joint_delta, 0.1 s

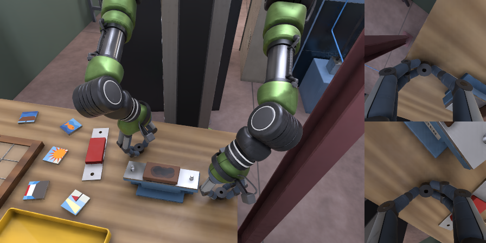R joints 5 -3 81 30 -104 49, 382 -195 21, 0 0 -100, 60 -80 0, 20, tips 0 -19 145, 12 17 146, -12 19 146. L joints -18 16 57 41 -57 103, 532 14 20, 0 0 -100, 24 -97 0, 20, tips 0 19 145, 12 -17 146, -12 -19 146. Torso joints 841. Base. Camera 788 -119 558, -68 7 -73, 7 100 4

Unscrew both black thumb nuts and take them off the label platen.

R501500499499500499499t500499500i500501500m500501500 L499499502499500501485t500490496i500508497m500510497 B500500500
